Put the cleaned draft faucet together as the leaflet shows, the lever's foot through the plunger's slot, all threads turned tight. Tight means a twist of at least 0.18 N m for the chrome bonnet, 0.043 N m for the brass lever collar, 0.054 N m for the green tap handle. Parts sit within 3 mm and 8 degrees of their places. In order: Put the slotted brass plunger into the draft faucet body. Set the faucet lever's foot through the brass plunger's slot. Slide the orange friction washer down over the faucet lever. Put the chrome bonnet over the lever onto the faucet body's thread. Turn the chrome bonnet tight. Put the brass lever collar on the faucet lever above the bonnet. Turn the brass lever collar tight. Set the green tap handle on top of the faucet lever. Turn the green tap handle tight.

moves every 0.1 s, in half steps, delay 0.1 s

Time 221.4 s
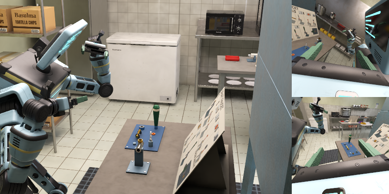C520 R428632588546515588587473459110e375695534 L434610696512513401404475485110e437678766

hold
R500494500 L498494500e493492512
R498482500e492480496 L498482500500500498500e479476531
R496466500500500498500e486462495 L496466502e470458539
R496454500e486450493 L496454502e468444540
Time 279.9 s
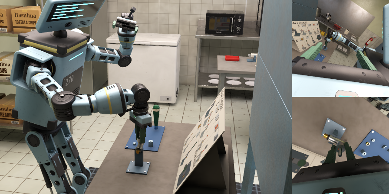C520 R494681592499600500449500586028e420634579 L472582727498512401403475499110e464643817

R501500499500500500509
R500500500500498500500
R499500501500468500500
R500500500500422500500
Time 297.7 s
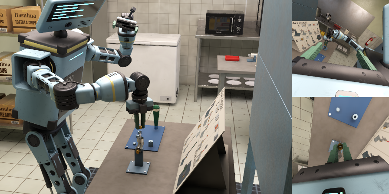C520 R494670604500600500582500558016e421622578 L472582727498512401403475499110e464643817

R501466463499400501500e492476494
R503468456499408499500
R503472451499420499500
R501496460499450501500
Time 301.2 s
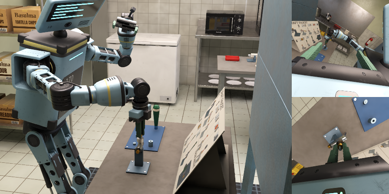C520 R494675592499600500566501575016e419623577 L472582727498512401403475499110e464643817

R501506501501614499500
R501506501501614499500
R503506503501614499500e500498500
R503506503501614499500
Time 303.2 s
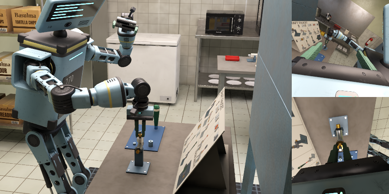C520 R494675592498600500408498539016e420627578 L472582727498512401403475499110e464643817

R503506497499614499500
R501506499499606499500
R501506499501568499500
hold
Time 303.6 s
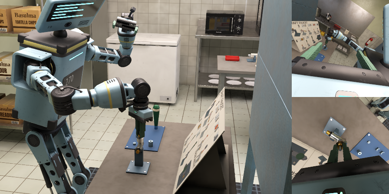C520 R494675592499600500446499584016e420628578 L472582727498512401403475499110e464643817

R501506499500504500500
hold
R501500499
hold
hold
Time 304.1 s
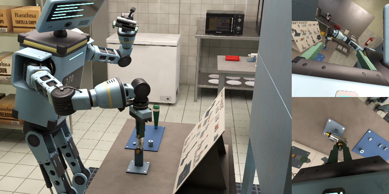C520 R494675592498600500447499585016e420628578 L472582727498512401403475499110e464643817

hold
R501500499500500500510
hold
hold
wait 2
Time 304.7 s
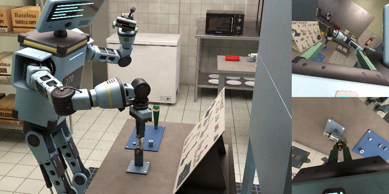C520 R494675592498600500447499585018e420628578 L472582727498512401403475499110e464643817

hold
R500502500500496500500
R499502501500462500500
R500504500500416500500
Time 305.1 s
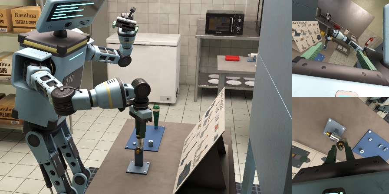C520 R494675592498600500431499572026e420628578 L472582727498512401403475499110e464643817

R500504500500388500500
R500502500500382500500
R500500500499382499500
R500500500499384499500
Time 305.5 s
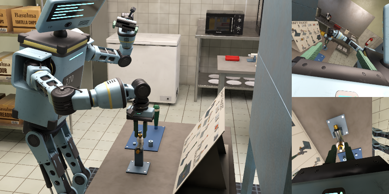C520 R495676592499600500400499504026e420627578 L472582727498512401403475499110e464643817

R500500500499382501500
R500500500499382501500
R500500500500384500500
R500502500500384500500
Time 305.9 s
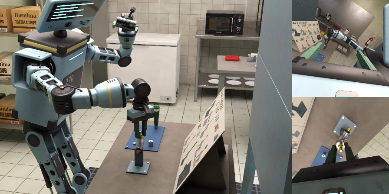C520 R494676592499600499434499425026e420627578 L472582727498512401403475499110e464643817

R500500500500382500500
R501500501500382500500
R501500501500384500500
R500500500500384500500e499490499
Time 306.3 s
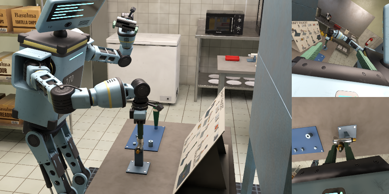C520 R495676592499600499516500401026e419626577 L472582727498512401403475499110e464643817

R499500499500384500500
R500500500500382500500
R500502500499384501500
R500500500499384501500
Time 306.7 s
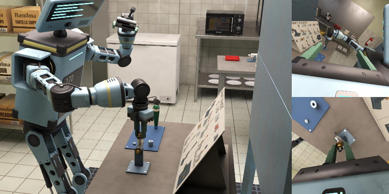C520 R495676592499600500586500450026e419625577 L472582727498512401403475499110e464643817

R500500500500382500500
R500500500500382500500
R500500500500384500500
R500500500499382501500
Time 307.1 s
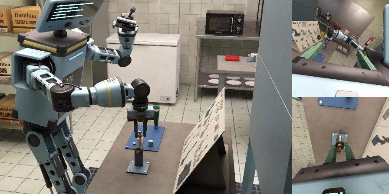C520 R495676592500600500594500535026e419624577 L472582727498512401403475499110e464643817

R500500500499382501500
R500500500499382501500
R500500500500382500500
R500500500500386500500
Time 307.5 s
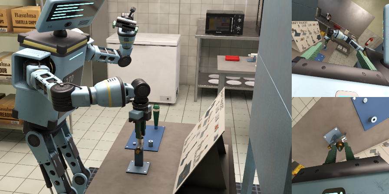C520 R495676592499600500532500595026e419624577 L472582727498512401403475499110e464643817

R500500500500422500500
R500500500500470500500
hold
hold
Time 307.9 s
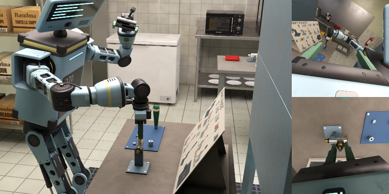C520 R495676592499600500497500600026e419624577 L472582727498512401403475499110e464643817

R500500500499500501474
hold
hold
hold
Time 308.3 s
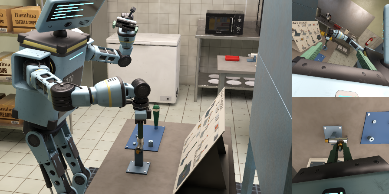C520 R494676592499600499497501600017e419624577 L472582727498512401403475499110e464643817

R500500500500520500500
R500500500500564500500e499494499
R500500500501600499500
R500500500501614499500
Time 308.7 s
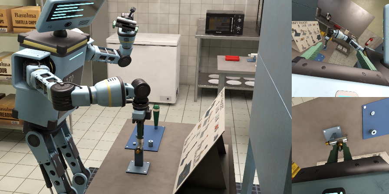C520 R494676592499600500539501592017e419623577 L472582727498512401403475499110e464643817

R500500500500618500500
R500500500500618500500
R500500500501618499500
R501500501501616499500
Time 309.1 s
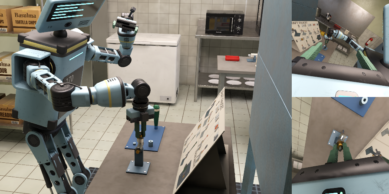C520 R494676591499600500596501528017e419624577 L472582727498512401403475499110e464643817

R501500501501616499500
R501500501500618497500
R501500501499618499500
R501500501501618499500e499498499
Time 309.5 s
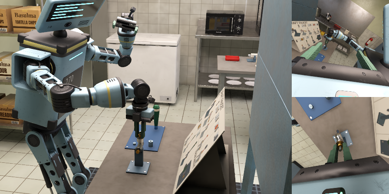C520 R494676591498600500583501444017e419625577 L472582727498512401403475499110e464643817

R503500503500618497500
R503500503499616499500
R504500502500616497500
R504500502500616497500
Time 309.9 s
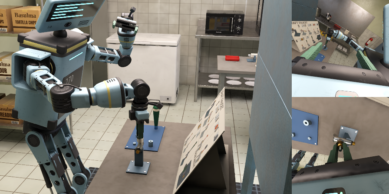C520 R494676592499600500509500400017e419626577 L472582727498512401403475499110e464643817

R504500502499618499500
R504500502500618500500
R504500502500618497500
R504500499499618499500
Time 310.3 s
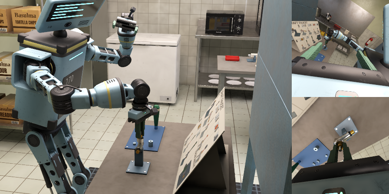C520 R494676592499600500428499431017e419627577 L472582727498512401403475499110e464643817

R504500499500616500500
R504500499499618499500e500498500
R504500499499618499500
R504500499500618500500
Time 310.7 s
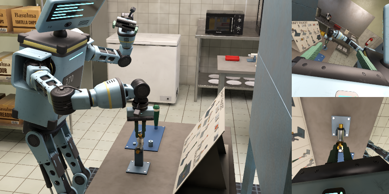C520 R494676592499600500403499523017e420627578 L472582727498512401403475499110e464643817

R503500497500616500500
R501500499499618499500
R501500499499600499500
R501500499500554500500
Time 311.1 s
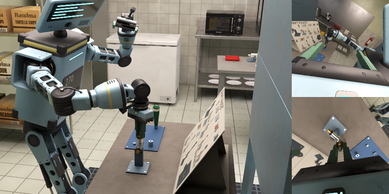C520 R494676592499600499442500582017e420629578 L472582727498512401403475499110e464643817

hold
hold
R501500499500500500510
hold
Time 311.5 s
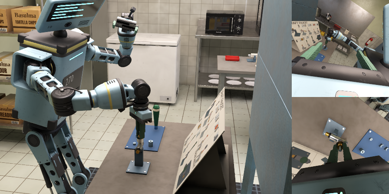C520 R494676592498600500448499585017e420629578 L472582727498512401403475499110e464643817

hold
hold
R500500500500496500500
R499500501500460500500
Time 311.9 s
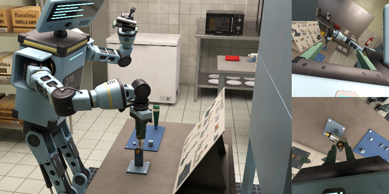C520 R495676592499600500447500585027e420629578 L472582727498512401403475499110e464643817

R499500501500414500500
R500500500500390500500
R500500500500384500500
R500500500500382500500
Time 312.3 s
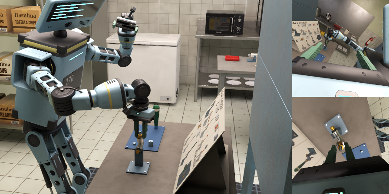C520 R495676592499600500404499527027e420628578 L472582727498512401403475499110e464643817

R500500500500382500500
R499500499500382500500
R499500499500382500500e497488497
R500500500500384500500
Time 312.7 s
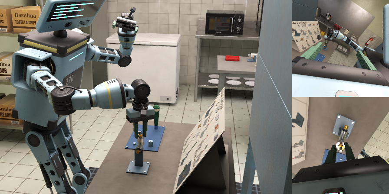C520 R494676592499600500419499442027e419627578 L472582727498512401403475499110e464643817

R501500501500384500500
R500502500500384500500
R500498500500384500500
R500498500500382500500
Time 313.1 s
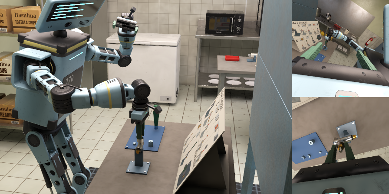C520 R494676592499600500493500400027e419626577 L472582727498512401403475499110e464643817

R500500500500382500500
R500500500500384500500
R500500500500382500500
R500500500500382500500
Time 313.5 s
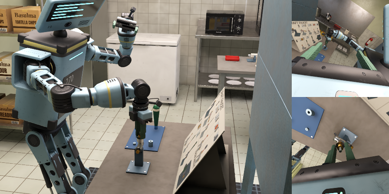C520 R494676592499600500580501441027e419625577 L472582727498512401403475499110e464643817

R500500500500382500500
R500500500500384500500
R500500500499384501500
R500500500497382500500
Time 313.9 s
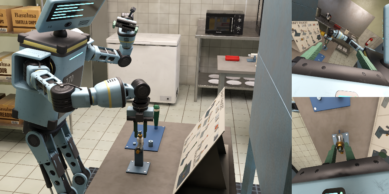C520 R494676592499600499599501513027e420625577 L472582727498512401403475499110e464643817

R500500500500382500500e497490497
R500500500500384500500
R500500500500384500500
R499500501500384500500
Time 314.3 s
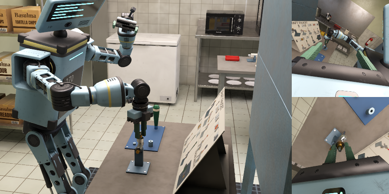C520 R494676592500600499552501586027e419623577 L472582727498512401403475499110e464643817

R499500499500386500500
R500500500500424500500
R500500500499470501500
hold
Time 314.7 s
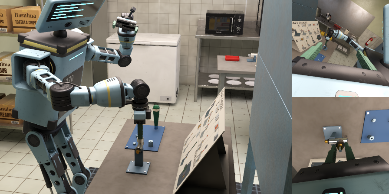C520 R494676592499600500498500600027e419623577 L472582727498512401403475499110e464643817

R500500500500500500500
R500500500500500500473
hold
hold
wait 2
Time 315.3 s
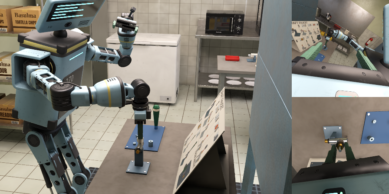C520 R494676592499600499498501600020e419623577 L472582727498512401403475499110e464643817

hold
R500500500500502500500
R500500500500538500500
R500500500501582499500
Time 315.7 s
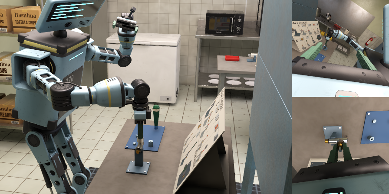C520 R494676592499600499509501600017e419623577 L472582727498512401403475499110e464643817

R500500500501606499500
R501500501500612500500
R501500501500612500500
R501500501501610499500
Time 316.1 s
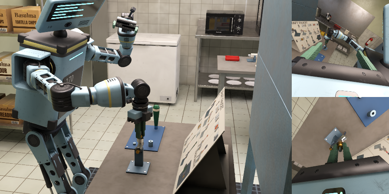C520 R494676592499600499579502561017e419624577 L472582727498512401403475499110e464643817

R501500501501610499500e500496500
R501500501500612500500
R501500501499612499500
R503500500500612497500
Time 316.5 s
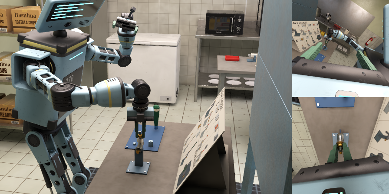C520 R494676592498600499596501471017e420624577 L472582727498512401403475499110e464643817

R503500500501612499500
R503500500499612499500
R503500500499612499500
R503500500500612497500
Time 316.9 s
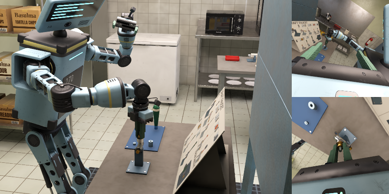C520 R494676592498600500542501409017e420625578 L472582727498512401403475499110e464643817

R503500500500612497500
R503500500499610499500
R503500500500612500500
R501500499500612497500
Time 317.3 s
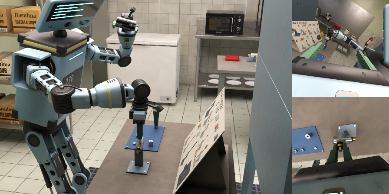C520 R494676592498600500461500408017e420626578 L472582727498512401403475499110e464643817

R501500499499612499500e499498499
R501500499500612500500
R501500499500612500500
R501500499500612500500
